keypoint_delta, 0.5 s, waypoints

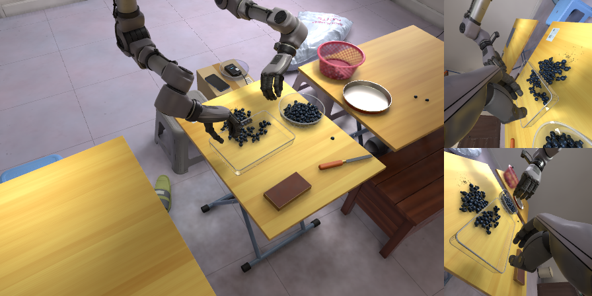R 18 783 734, 39 88 -26, 81 -20 55, 25, tips 15 27 124, 22 67 125, 5 67 126, -13 67 122, -32 68 109. L 186 783 933, 16 88 -44, 82 13 56, 25, tips 15 -27 125, 22 -67 125, 5 -67 126, -13 -67 122, -32 -68 109. Base. Camera 905, 1 75 66, 100 -1 0

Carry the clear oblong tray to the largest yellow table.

R496596486501501500506499507t500500500i500500500m500500500r500500500l500500500 L489595492502502505504502503t500500500i500500500m500500500r500500500l500500500
